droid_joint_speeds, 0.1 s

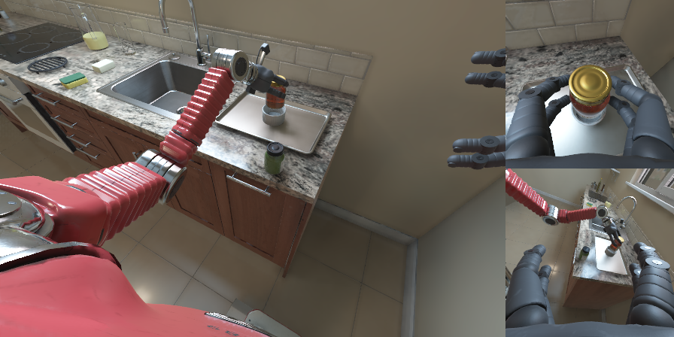R joints 49 42 -19 116 -72 73 -138, 458 -101 352, 12 93 -34, 93 1 36, 126, tips 18 -74 147, 18 74 147, -18 74 147, -18 -74 147. L joints 42 23 -9 82 35 -65 82, 751 307 144, 80 -21 -56, -25 -97 0, 51, tips 18 34 146, 18 -33 146, -18 -38 147, -18 38 147. Torso joints 508. Camera 91 38 519, 58 32 -75, 48 -88 0

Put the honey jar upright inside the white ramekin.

[0.00, 0.00, 0.00, 0.00, 0.00, 0.00, 0.00, 0.00, 0.000, 0.000, 0.000, 0.000, 0.000, 0.000, 0.000, 0.000, 0.000, 0.000, 0.000, 0.000, -0.10, 0.00, 0.02, -0.04, 0.01, 0.11, -0.06, 0.71, 0.000, 0.000, 0.000, 0.000, 0.000, 0.000, 0.000, 0.000, 0.000, 0.000, 0.000, 0.000, 0.000]
